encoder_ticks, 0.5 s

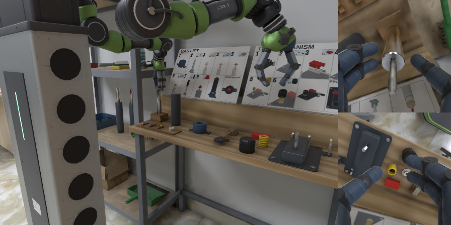R joints 25 -15 121 -23 -73 -145, 371 -400 264, 0 0 -100, -50 86 0, 30, tips 0 -24 145, 12 23 147, -12 23 147. L joints -11 6 87 -38 -81 -106, 528 204 185, -1 0 -100, 49 87 0, 40, tips 0 29 146, 12 -28 146, -12 -28 146. Torso joints 817. Base. Camera -339 -568 337, 75 61 -24, 63 -78 -1
2330,1881,3428,1789,1212,399,30,0,-24,145,12,23,147,-12,23,147,1925,2117,3034,1612,1131,837,40,0,29,146,12,-28,146,-12,-28,146,817,0,0,2048

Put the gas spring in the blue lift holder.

2330,1881,3427,1789,1212,399,30,0,-24,145,12,23,147,-12,23,147,1926,2119,2995,1607,1162,862,16,0,10,143,12,-13,145,-12,-13,145,817,0,0,2048
